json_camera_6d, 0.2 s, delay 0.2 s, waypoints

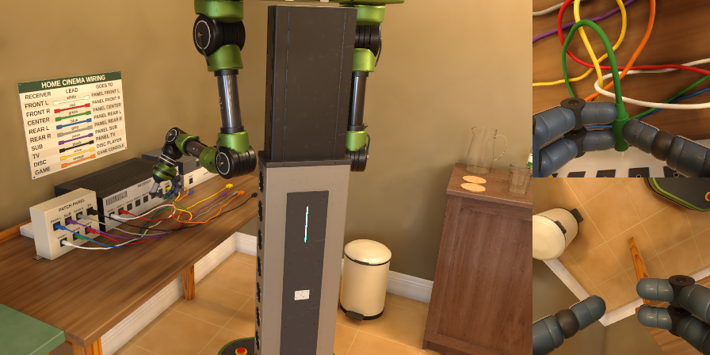R 328 -131 1860, -14 90 42, -77 17 -61, 23, tips 0 -20 129, 12 20 131, -12 19 130. L -378 81 1696, -4 88 47, -71 30 -63, 3, tips 0 9 126, 12 -12 130, -12 -11 130. Base. Camera 726, 3 -94 -33
{"right": {"position": [0.328, -0.131, 1.860], "rotation": [0.619, 0.411, -0.669, -0.773, 0.167, -0.613], "gripper": 0.023, "thumb": [0.000, -0.020, 0.129], "index": [0.012, 0.020, 0.131], "middle": [-0.012, 0.019, 0.130]}, "left": {"position": [-0.378, 0.081, 1.696], "rotation": [0.698, 0.362, -0.618, -0.715, 0.304, -0.630], "gripper": 0.003, "thumb": [0.000, 0.009, 0.126], "index": [0.012, -0.012, 0.130], "middle": [-0.012, -0.011, 0.130]}, "base": [0.000, 0.000, 0.000]}

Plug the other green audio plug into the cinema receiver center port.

{"right": {"position": [0.328, -0.131, 1.860], "rotation": [0.611, 0.412, -0.676, -0.779, 0.161, -0.606], "gripper": 0.021, "thumb": [0.000, -0.020, 0.129], "index": [0.012, 0.020, 0.131], "middle": [-0.012, 0.019, 0.130]}, "left": {"position": [-0.460, 0.115, 1.657], "rotation": [0.829, 0.308, -0.467, -0.555, 0.341, -0.759], "gripper": 0.000, "thumb": [0.000, -0.003, 0.118], "index": [0.012, 0.003, 0.121], "middle": [-0.012, 0.003, 0.121]}, "base": [0.000, 0.000, -0.001]}
